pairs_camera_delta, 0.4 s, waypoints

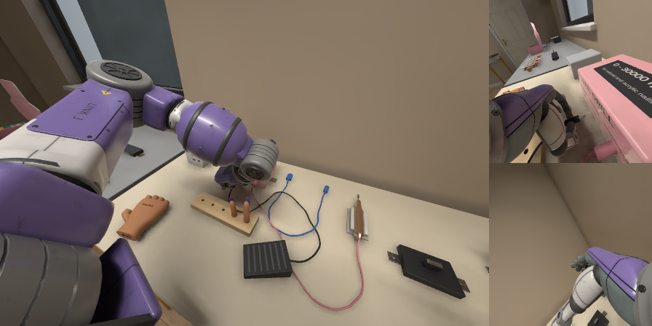R 334 -24 24, -17 -17 97, 98 -11 15, 96, tips 15 -12 123, 21 106 124, 4 106 125, -13 107 122. L -32 76 540, 13 61 78, 91 24 -33, 0, tips 19 -35 106, 21 -55 108, 7 -45 63, -10 -44 55. Base. Head 43 36. Camera 404, 0 -81 -58

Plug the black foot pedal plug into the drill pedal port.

R: position x=+0 y=-1 z=-1 rotation rx=+0.1 ry=+0.0 rz=+0.0 | L: position x=-1 y=+3 z=+2 rotation rx=+0.1 ry=-0.1 rz=-0.3 grip=-1 thumb thumb_x=+1 thumb_y=-10 thumb_z=-5 index index_x=+0 index_y=+9 index_z=-5 middle middle_x=+0 middle_y=+1 middle_z=+1 ring ring_x=+0 ring_y=+0 ring_z=+0 | base forward=+0 left=+0 turn_left=+0.0
